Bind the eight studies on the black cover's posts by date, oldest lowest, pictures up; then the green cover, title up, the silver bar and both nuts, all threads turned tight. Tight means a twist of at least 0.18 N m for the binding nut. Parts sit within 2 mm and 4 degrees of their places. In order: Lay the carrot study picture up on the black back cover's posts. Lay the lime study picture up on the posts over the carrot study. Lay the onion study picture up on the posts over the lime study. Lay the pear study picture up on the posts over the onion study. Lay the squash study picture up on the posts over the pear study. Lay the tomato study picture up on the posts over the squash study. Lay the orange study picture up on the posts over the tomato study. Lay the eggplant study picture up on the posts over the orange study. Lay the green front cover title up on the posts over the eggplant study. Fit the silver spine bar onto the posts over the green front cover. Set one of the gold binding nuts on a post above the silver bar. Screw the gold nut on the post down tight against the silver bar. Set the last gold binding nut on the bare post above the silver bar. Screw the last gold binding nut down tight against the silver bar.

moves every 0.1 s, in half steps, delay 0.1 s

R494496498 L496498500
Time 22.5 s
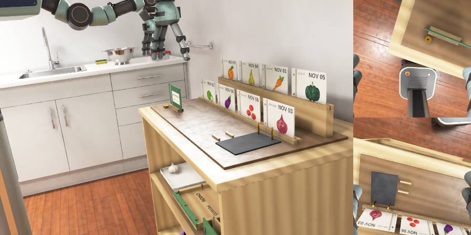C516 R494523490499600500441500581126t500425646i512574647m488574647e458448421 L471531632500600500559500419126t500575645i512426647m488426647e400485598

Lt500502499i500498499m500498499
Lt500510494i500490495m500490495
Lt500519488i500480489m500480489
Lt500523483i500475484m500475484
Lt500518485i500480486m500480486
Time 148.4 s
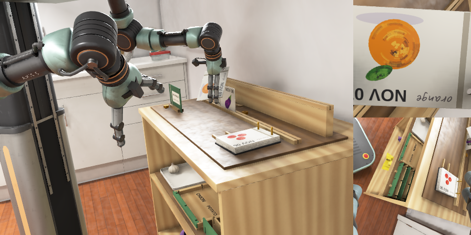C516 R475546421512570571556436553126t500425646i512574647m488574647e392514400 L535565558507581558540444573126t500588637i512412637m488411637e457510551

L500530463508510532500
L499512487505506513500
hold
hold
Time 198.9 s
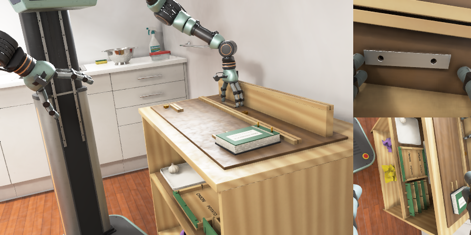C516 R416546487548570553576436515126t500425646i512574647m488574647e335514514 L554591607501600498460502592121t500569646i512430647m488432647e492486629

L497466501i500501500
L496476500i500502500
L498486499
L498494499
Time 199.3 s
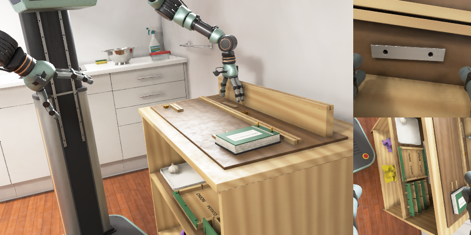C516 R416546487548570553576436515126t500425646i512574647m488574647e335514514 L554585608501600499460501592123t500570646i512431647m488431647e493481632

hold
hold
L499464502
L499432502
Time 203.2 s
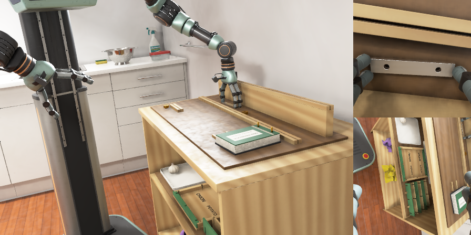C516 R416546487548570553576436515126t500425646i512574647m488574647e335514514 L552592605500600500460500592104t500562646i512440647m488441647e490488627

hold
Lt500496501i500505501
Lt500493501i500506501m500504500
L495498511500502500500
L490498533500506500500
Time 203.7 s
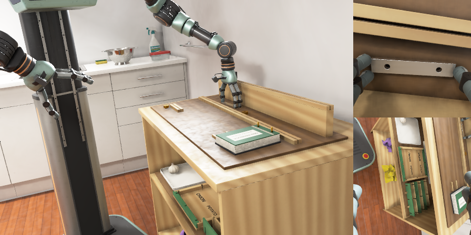C516 R416546487548570553576436515126t500425646i512574647m488574647e335514514 L552592605500600500460500592103t500562646i512441647m488442647e490488628

L487500551500510500500t500495500m500501500
L485500557500510500500t500498500i500505500m500499500
L482500558500508500500t500499500
L482500558t500501500i500505501m500498500
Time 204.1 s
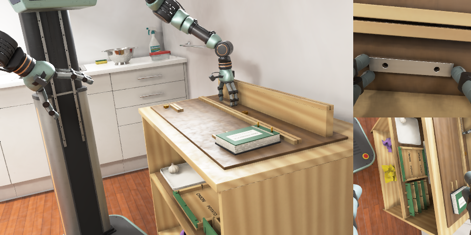C516 R416546487548570553576436515126t500425646i512574647m488574647e335514514 L549592616500600500466500594102t500560646i512439646m488443647e490483633

L483500556500502500500
L481500555m500498500
L479498556i500505501
L479498554i500505501m500500499
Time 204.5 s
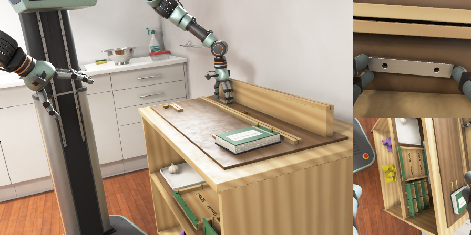C516 R416546487548570553576436515126t500425646i512574647m488574647e335514514 L546592627500600500467500594104t500561646i512439646m488441647e489479638

L479500554i500504501m500501500
L482498553
L481498555
L479500554
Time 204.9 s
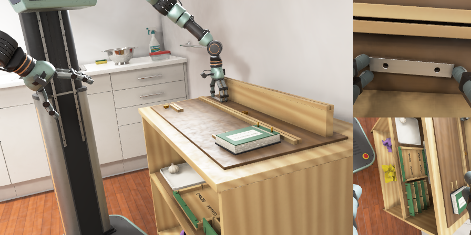C516 R416546487548570553576436515126t500425646i512574647m488574647e335514514 L541592640500600500467500594104t500561646i512439646m488441647e487475641

L480500552
L479498554t500499500
L479498554t500498500
L479500554
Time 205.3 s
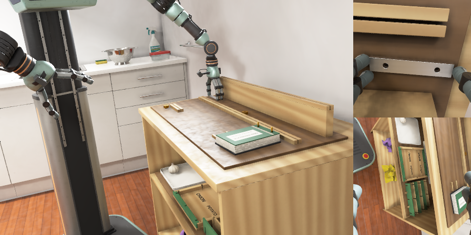C516 R416546487548570553576436515126t500425646i512574647m488574647e335514514 L537592652500600500467500594104t500561646i512439646m488441647e486473644

L481500551
L482498549i500505500
L485498535
L492500518
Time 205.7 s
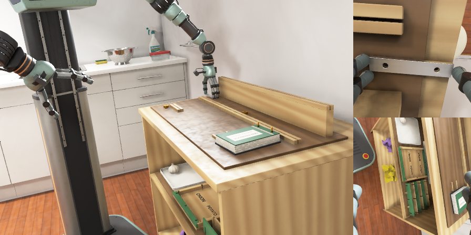C516 R416546487548570553576436515126t500425646i512574647m488574647e335514514 L535592660500600500467500594103t500561645i512440646m488442647e484473645

Lt500500501i500503501
hold
hold
Lt500499500i500502500
L498498499i500500499
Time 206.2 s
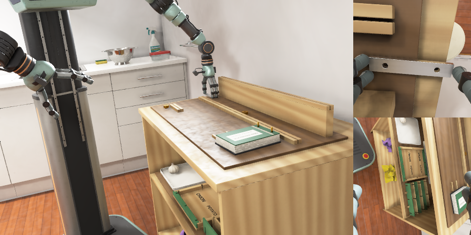C516 R416546487548570553576436515126t500425646i512574647m488574647e335514514 L534592660500600500467500594104t500561646i512439646m488442647e484474645

Lt500501500i500499500m500498500
Lt500503500i500497500m500497500
Lt500505500i500496500m500495500
Lt500506499i500494500m500493500
Li500496501
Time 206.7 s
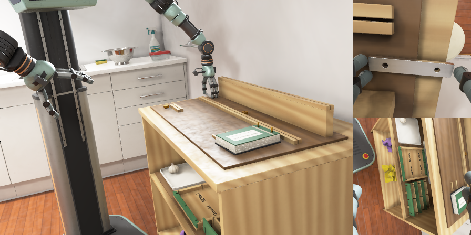C516 R416546487548570553576436515126t500425646i512574647m488574647e335514514 L534592660500600500467500594111t500565646i512435646m488438647e484474645

Li500498501
Lt500501500
hold
L500490500t500502500i500499500m500498500
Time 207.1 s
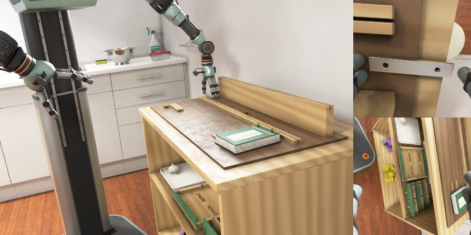C516 R416546487548570553576436515126t500425646i512574647m488574647e335514514 L534592660500600500467500594119t500569645i512432646m488433647e484474645

L500476500
L498468499
L496468498
L496476498
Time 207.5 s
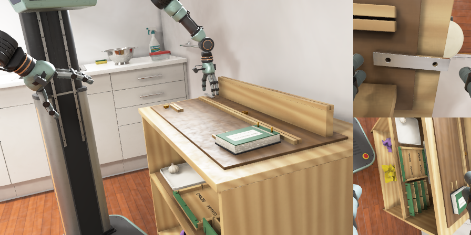C516 R416546487548570553576436515126t500425646i512574647m488574647e335514514 L535586660500600500467500595122t500570645i512431646m488431647e487466647

hold
hold
hold
hold
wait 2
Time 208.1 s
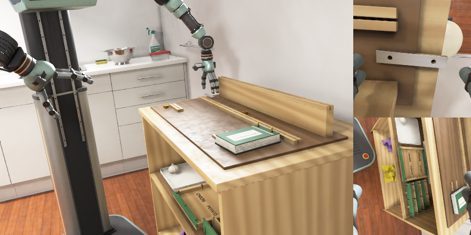C516 R416546487548570553576436515126t500425646i512574647m488574647e335514514 L534586660500600500467500594122t500570645i512431646m488431647e487464648

L499498497
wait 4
Lt500501500i500498500m500498500
Lt500503500i500497500m500497500
Lt500504500i500496500m500496500
Li500497500m500497500
hold
hold
